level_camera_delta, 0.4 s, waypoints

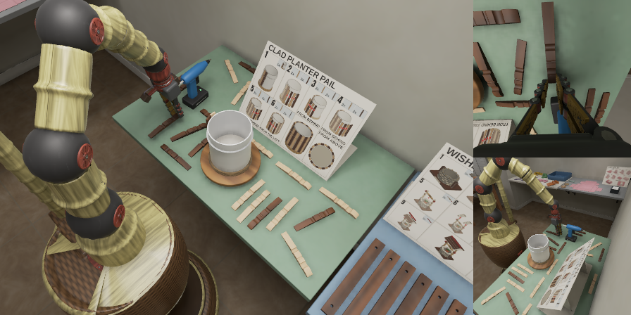R -221 958 843, 11 99 11, -73 0 69, 19. Base. Camera 1001, 0 83 55, 100 0 0

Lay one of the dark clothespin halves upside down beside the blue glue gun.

R470341485507485493499
